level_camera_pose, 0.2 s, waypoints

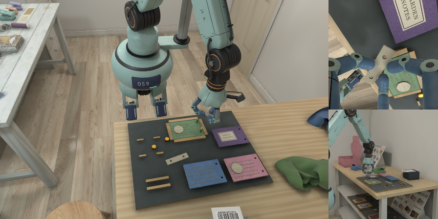R 184 548 500, 2 100 3, -68 4 -73, 20, tips 0 -23 133, 12 8 132, -15 9 131. Base. Camera 615, 3 72 69, 100 -4 0
R546637375502600503432504427020t500500500i500500500m500500500 B500500500

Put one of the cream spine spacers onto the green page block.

R543637373504600502415504447005t500505498i500496499m500498500
